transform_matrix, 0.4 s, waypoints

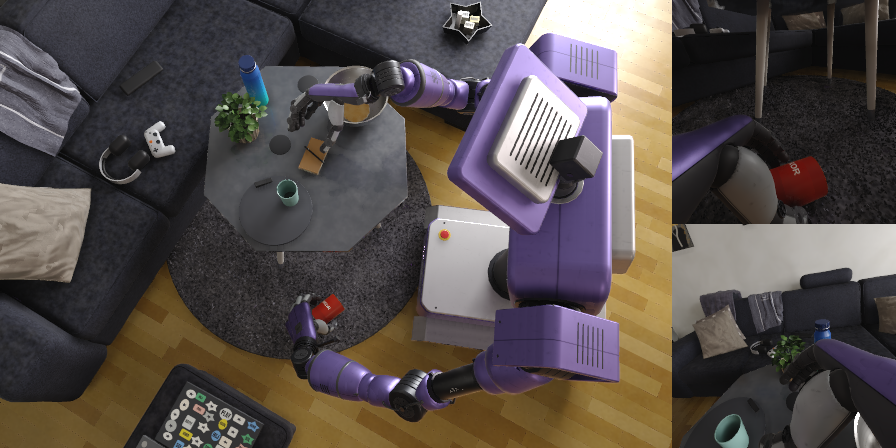R 796 -274 671, 35 60 -72, 87 -50 0, 105, tips 26 16 218, 37 147 219, 7 147 219, -21 148 213, -48 152 191. L 710 211 67, -35 -35 -87, -70 71 0, 94, tips 26 -22 218, 37 -142 219, 7 -142 219, -22 -143 213, -48 -145 191. Camera 496 531 2266, 10 -30 -95, -99 -16 -5
right matrix: 0.360 0.865 0.349 0.796 0.622 -0.501 0.602 -0.274 0.695 0.000 -0.719 0.671; gripper: 0.105; thumb: 0.026 0.016 0.218; index: 0.037 0.147 0.219; middle: 0.007 0.147 0.219; ring: -0.021 0.148 0.213; little: -0.048 0.152 0.191
left matrix: -0.616 -0.704 -0.354 0.710 -0.610 0.711 -0.351 0.211 0.498 0.000 -0.867 0.067; gripper: 0.094; thumb: 0.026 -0.022 0.218; index: 0.037 -0.142 0.219; middle: 0.007 -0.142 0.219; ring: -0.022 -0.143 0.213; little: -0.048 -0.145 0.191

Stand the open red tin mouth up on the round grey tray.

right matrix: 0.360 0.865 0.349 0.796 0.622 -0.501 0.602 -0.274 0.696 0.000 -0.718 0.671; index: 0.037 0.148 0.219; middle: 0.007 0.148 0.219
left matrix: -0.641 -0.708 -0.297 0.707 -0.646 0.707 -0.289 0.209 0.415 0.007 -0.910 0.067; gripper: 0.104; thumb: 0.026 -0.017 0.218; index: 0.037 -0.147 0.219; middle: 0.007 -0.147 0.219; ring: -0.022 -0.148 0.212; little: -0.048 -0.151 0.191
